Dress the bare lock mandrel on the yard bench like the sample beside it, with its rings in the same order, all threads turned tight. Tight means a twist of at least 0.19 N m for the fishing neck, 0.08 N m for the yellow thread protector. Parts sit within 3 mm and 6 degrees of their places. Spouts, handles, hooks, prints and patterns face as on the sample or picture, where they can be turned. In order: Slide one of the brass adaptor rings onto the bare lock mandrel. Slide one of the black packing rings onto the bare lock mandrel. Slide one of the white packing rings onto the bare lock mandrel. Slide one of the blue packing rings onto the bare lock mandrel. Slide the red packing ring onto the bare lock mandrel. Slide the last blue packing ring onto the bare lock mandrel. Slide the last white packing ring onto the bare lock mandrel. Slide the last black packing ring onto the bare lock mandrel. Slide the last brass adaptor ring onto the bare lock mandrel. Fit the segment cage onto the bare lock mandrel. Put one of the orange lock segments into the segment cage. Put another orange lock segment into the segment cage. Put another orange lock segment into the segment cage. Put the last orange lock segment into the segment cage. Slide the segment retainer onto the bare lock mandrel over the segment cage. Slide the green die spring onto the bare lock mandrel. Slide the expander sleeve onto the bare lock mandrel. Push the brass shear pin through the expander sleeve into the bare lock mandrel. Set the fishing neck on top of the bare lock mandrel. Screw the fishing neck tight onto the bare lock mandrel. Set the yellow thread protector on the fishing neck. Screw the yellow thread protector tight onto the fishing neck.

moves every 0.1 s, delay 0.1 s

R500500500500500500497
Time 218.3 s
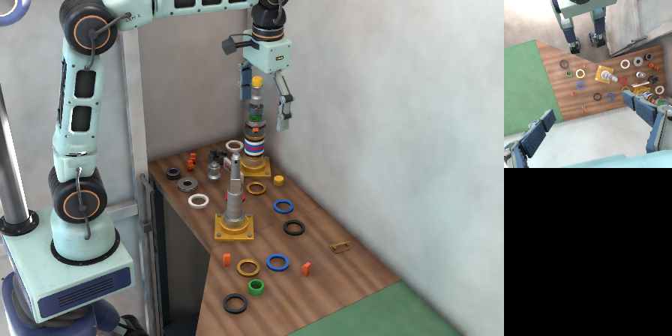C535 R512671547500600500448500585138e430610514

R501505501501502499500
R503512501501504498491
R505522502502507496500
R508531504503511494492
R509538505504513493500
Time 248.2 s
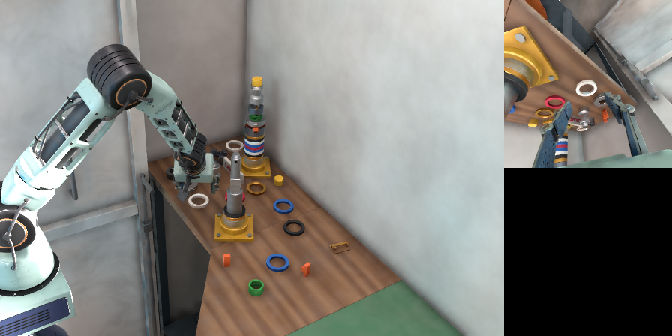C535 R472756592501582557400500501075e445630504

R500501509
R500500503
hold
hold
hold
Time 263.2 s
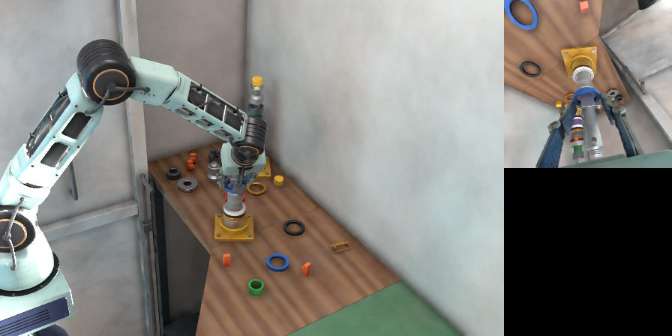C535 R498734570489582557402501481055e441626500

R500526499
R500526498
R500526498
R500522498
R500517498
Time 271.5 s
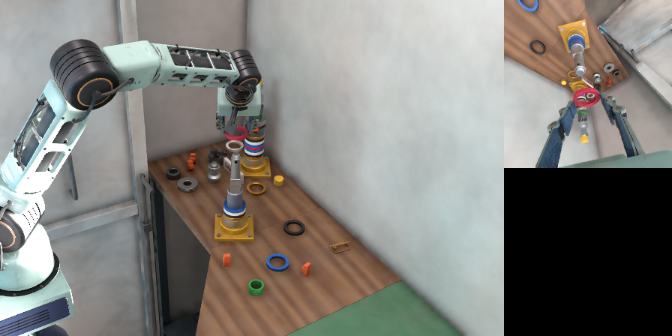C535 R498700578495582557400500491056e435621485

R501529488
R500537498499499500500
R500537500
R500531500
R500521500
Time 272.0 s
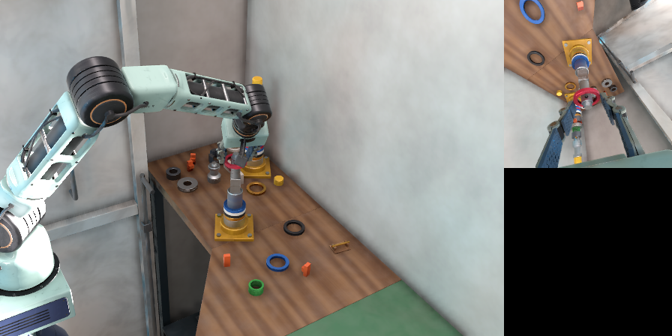C535 R498716570488582556402499480056e442626480

R499511500
hold
hold
hold
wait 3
R501508499
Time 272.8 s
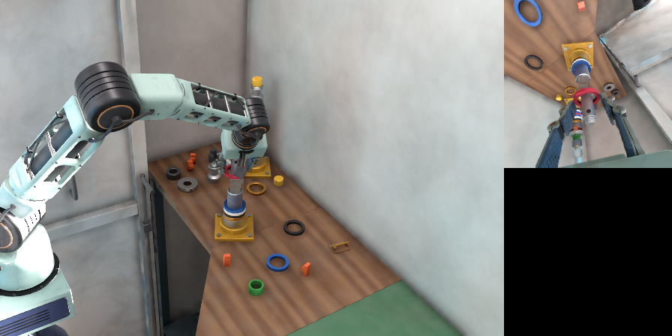C535 R498722570489582556402500481056e444628480

R501516499501500499500
R501524499
R500527499
R500526500
R500523500
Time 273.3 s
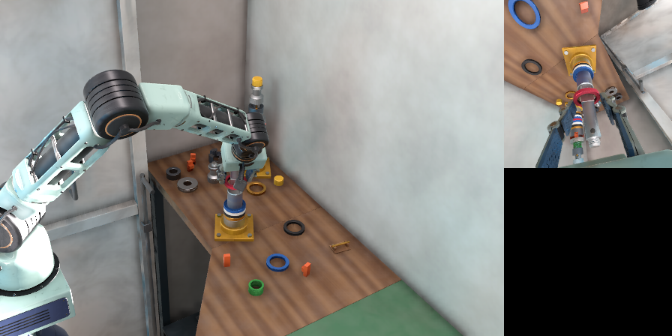C535 R498732569489582557402500480056e448631479

R500521500
R500521499
R500524499
R500523499
R500520499
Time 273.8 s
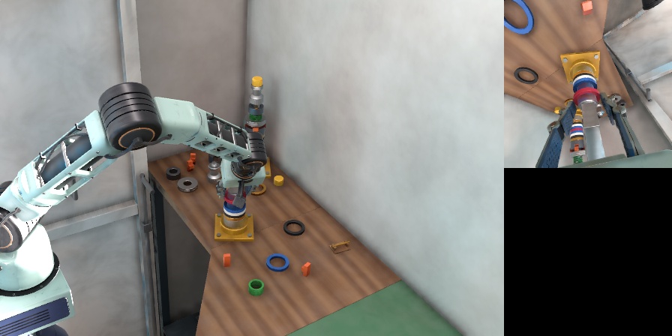C535 R498742569489581557402501481056e454637479

R500515499
R500509499
hold
hold
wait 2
R500507499499500500510
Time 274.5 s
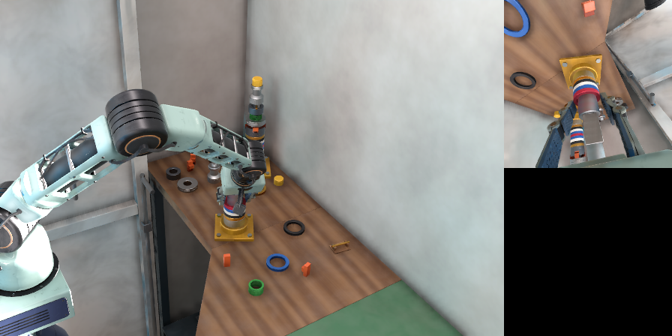C535 R498747570489581557402501481056e456639479

R500505499499500500511
R500499501
R500495500
R500496499
R501497497500500500503
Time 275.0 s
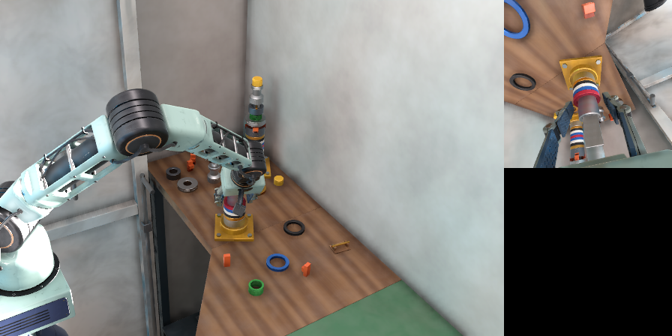C535 R498748569489582556402501480068e456639479

R503495489
R506494480500500500504
R508492470500502500500
R513492465500507500500
R519497468500516500500
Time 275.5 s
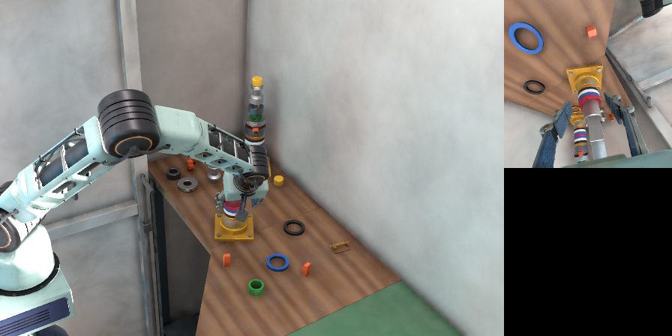C535 R501744559491582557401501483075e453637474

R524504474500524500500
R525508480500528500500
R524509483499529500500
R524509485499530500500
R523510486500530500500
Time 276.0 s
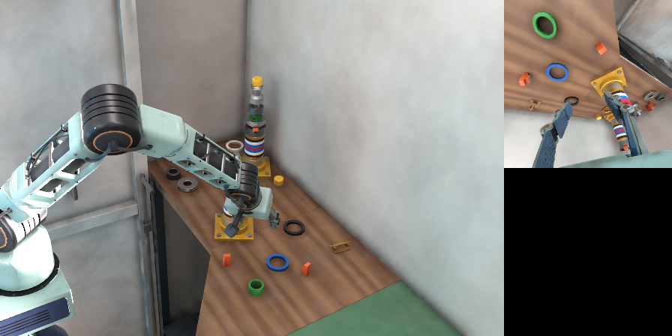C535 R513747546518582554405501531075e447632469

R522511485500530500500
R520512486500529500500
R516514489500527500500
R513514491499525500500
R508512494499519500500
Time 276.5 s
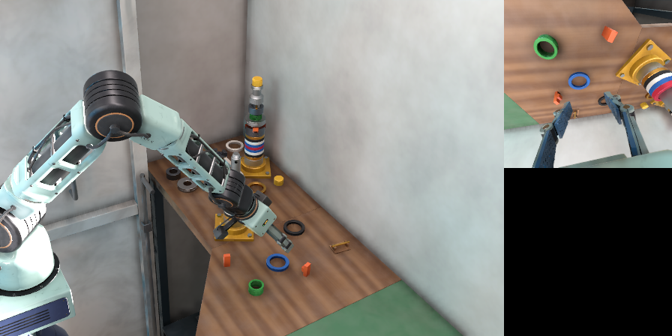C535 R524754538543582538435499576075e446630477

R504509497500513499500
R501506498
R500502500499502500500
hold
hold
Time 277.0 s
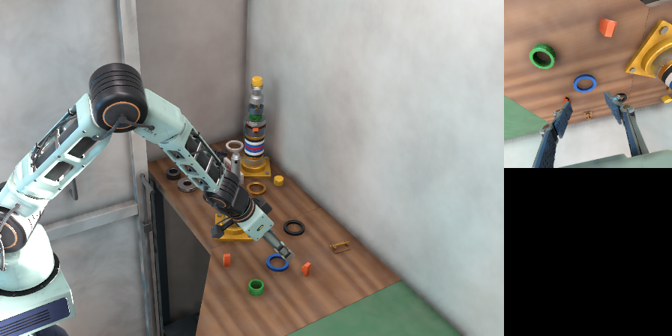C535 R525757537549582530448500586075e447630485

hold
hold
hold
R500507501
R501514501
R501519501
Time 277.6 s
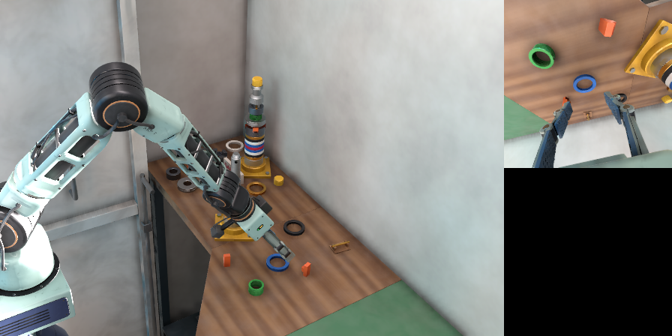C535 R525758537549582529448500586075e448631485

R501521500501499500493
R500519501
R501513500500500500500
R500505501
R500501500
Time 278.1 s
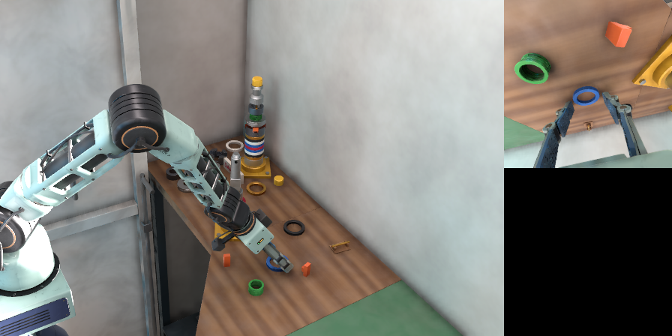C535 R526768537549582530448500585068e455638482

hold
R500500500500500500477
hold
hold
hold
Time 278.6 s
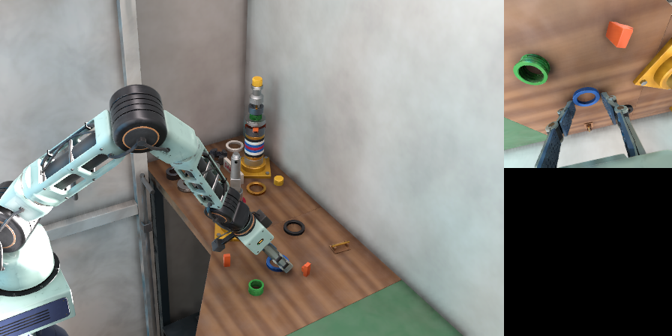C535 R526768537549582530448500585057e456639482

hold
hold
hold
hold
R499492500500499500500
R497481501500497500500
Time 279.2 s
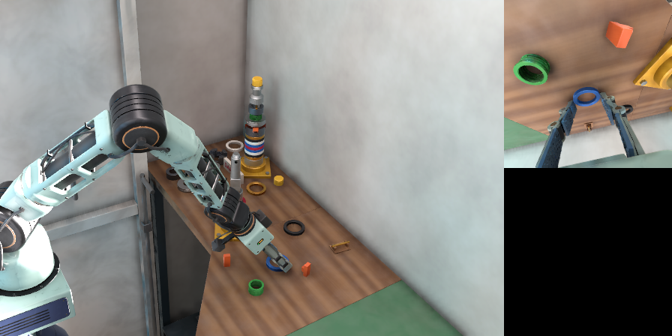C535 R526768537549582530448500585056e456639482

R493468503500494500500
R489460505500490500500
R486455507500487501500
R484454509500485501500
R483454510500484500500e467478496
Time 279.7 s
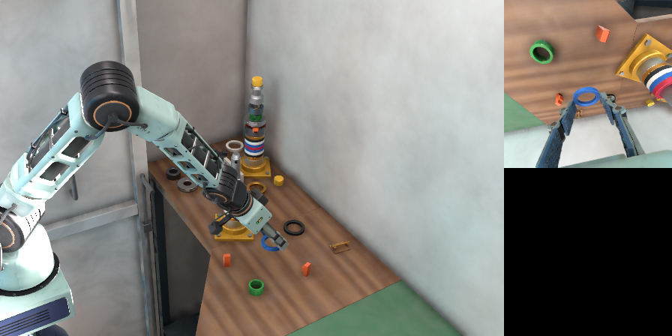C535 R521750540544582537436500577056e443627482

R482454510500484500500
R481454510500483500500
R480455511500482500500
R481455511501482501500
R481454512501482501500
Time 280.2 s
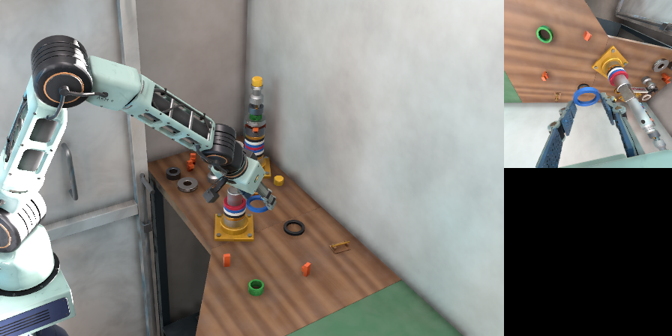C535 R512727545533582547417501556056e425616481

R481455514501482500500
R481458518500483500500
R481464526500484501500
R484474534501486501500
R489495538501491500500
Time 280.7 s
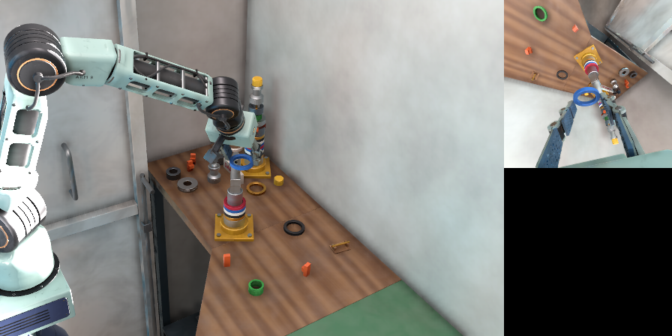C535 R501703553515582555403501526056e416613483

R494514537
R498525525501499500500
R500531509
R500535500
R500536500
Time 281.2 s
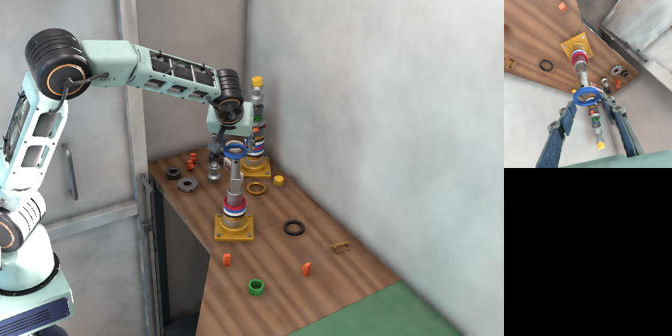C535 R497706570508582557401500515056e425616485

R500529500
R500521499
R500510499
R500503500
R499500500
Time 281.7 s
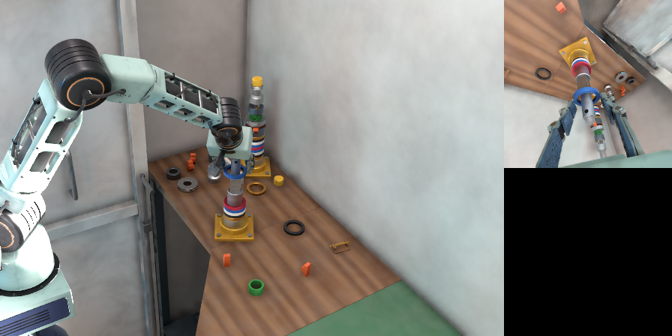C535 R498722570508582557401500515056e432620484

hold
hold
hold
hold
R501509500
R501518500499500499500
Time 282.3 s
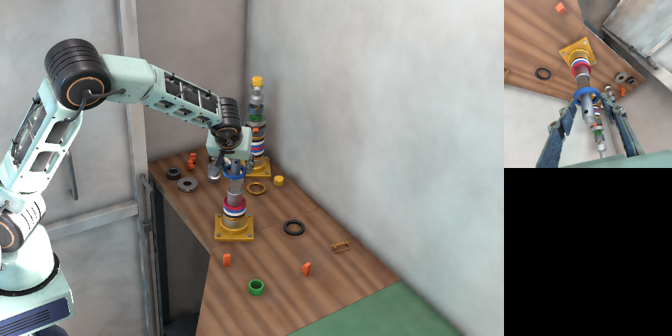C535 R498722570509582557401500515056e432620484

R501526500
R500529499
R499530499
R499529499
R499527499
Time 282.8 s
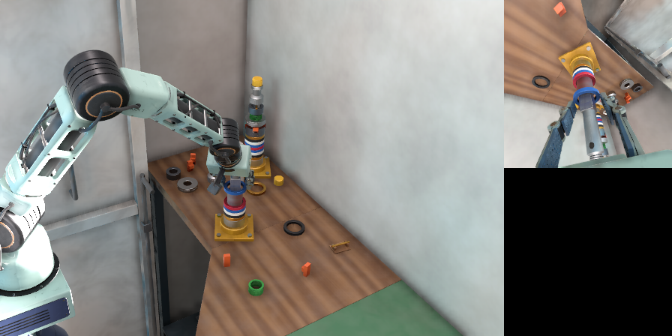C535 R498736570509582557401501515056e439624483

R499526499
R499522499
R499517499
R499511499
hold
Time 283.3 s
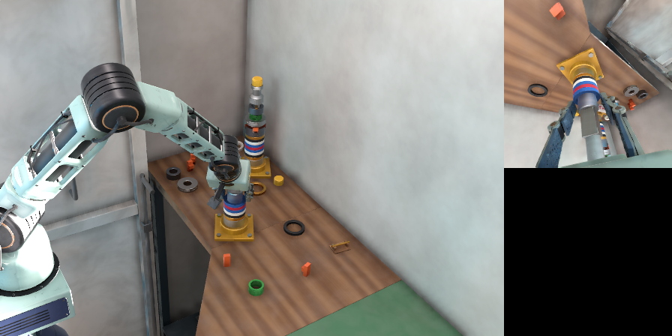C535 R498745570510582557401501515056e446629483

hold
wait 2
R499506499499500501510
R499505499499500501512
R500500501
R500496500
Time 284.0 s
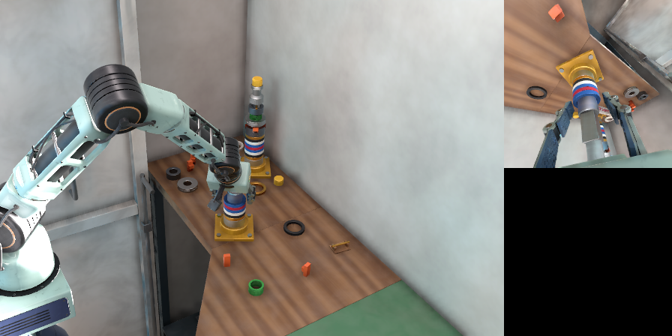C535 R498746570509582556401500515068e446630483

R500496498
R500496495500500500504
R499494486
R497492476500500500503
R496485469
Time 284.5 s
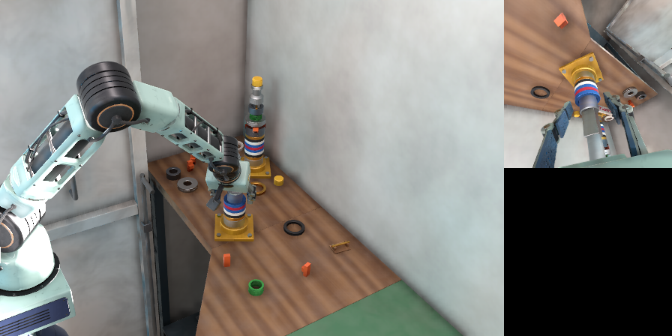C535 R497743565509582556401500515074e444628481

R497478470
R499469489500501500500
R502465513501502500500
R504475535501502500500
R506487547501503500500
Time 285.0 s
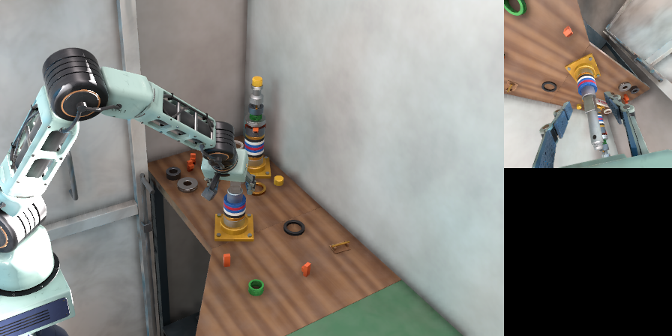C535 R497728561511582557402501518075e432620477

R507495552502503500500
R505498553502503500500
R500500553
R494500552502502499500
R488500551502503499500
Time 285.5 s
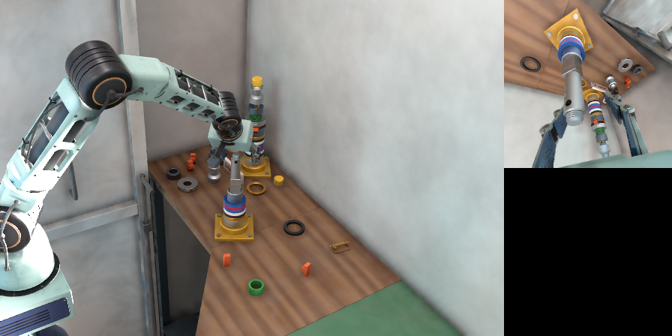C535 R499726586512581558402500521075e438624492

R483500549502503499500
R476499548502503499500
R472500545501503499500
R470500543501503499500
R470501543502502500500
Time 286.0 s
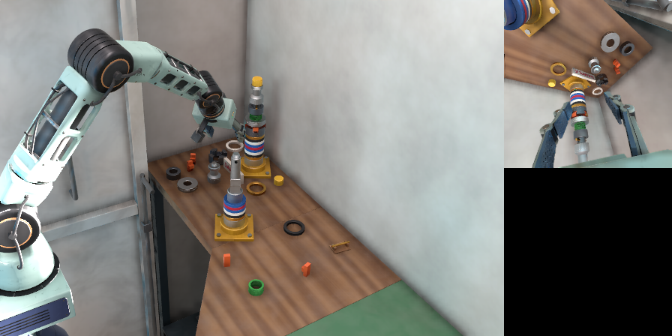C535 R488726616517579559404500527075e435626510

R473505544502502500500
R480511545501502499500
R488517547501502499500
R498522546501502500500
R508527542
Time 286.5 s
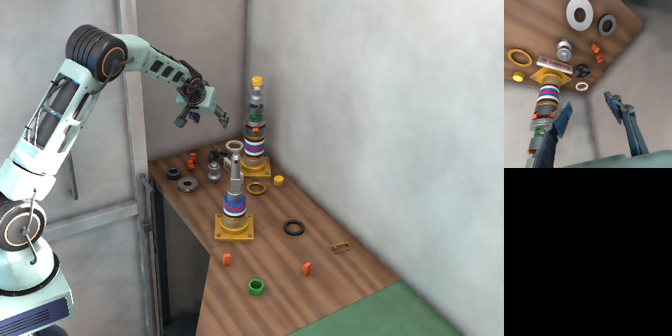C535 R478732642519577560405500531075e429632530

R516530539501501500500
R522532536
R526533533
R527531530
R526529527
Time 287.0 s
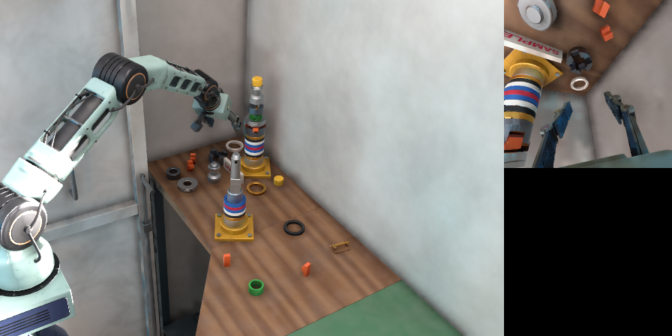C535 R488748662520577560405500532075e435654549

R520522521501501499500
R513515513
R507507506
hold
hold
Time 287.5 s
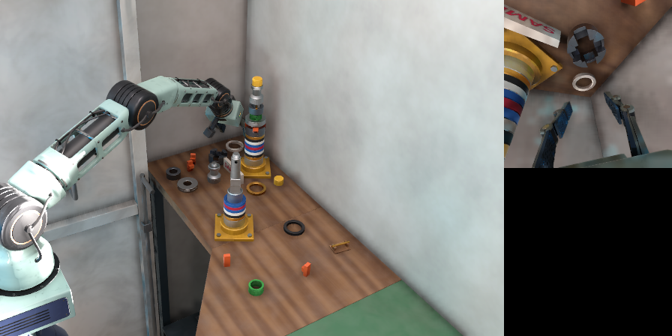C535 R496757670520577560405500532075e438675557

hold
R501500500
hold
hold
R500507499
R499514499
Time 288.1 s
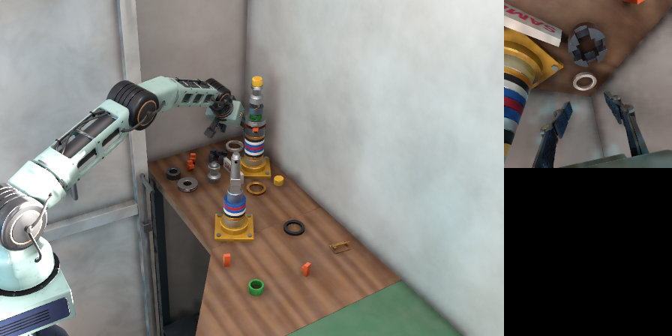C535 R496757670521577561405500532075e438675557

R499520500
R499520500500500500493
R499517500
R500512500
R500506500
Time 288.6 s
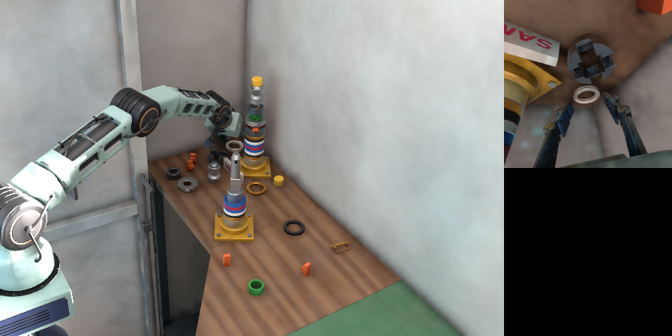C535 R496767670521577560405500532068e439680558

hold
hold
R500500500500500500477
hold
hold
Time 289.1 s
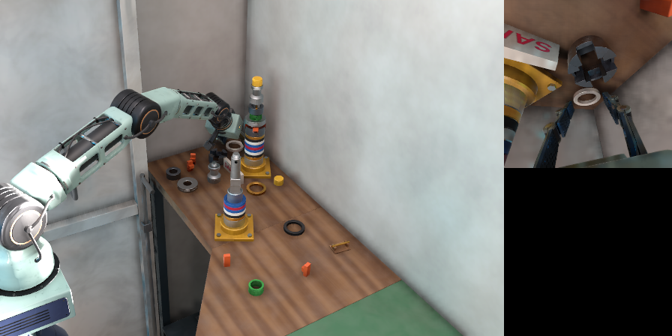C535 R496768670521577560405500532064e439681558

hold
hold
hold
hold
hold
R499490498
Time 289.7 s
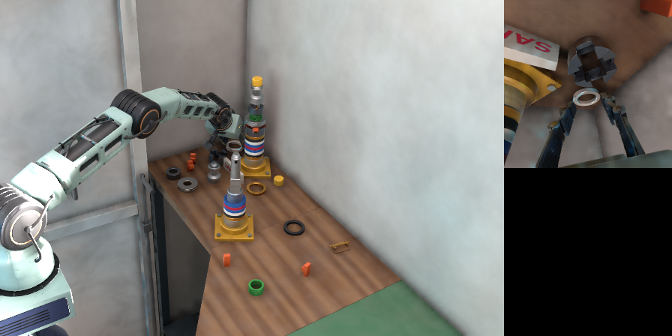C535 R496768670521577560405500532056e439681558

R496479495
R489469486500499500500
R481466476
R476466468
R474470463499499501500
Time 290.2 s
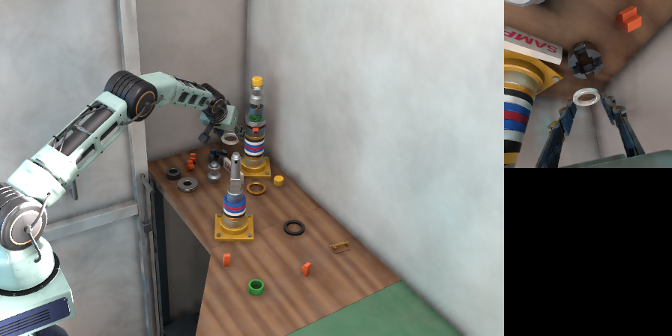C535 R491756664521576561405500532056e438664553

R479471459499497501500
R488470457500495501500
R496469455500494501500
R502469455499493501500
R507471456499493501500
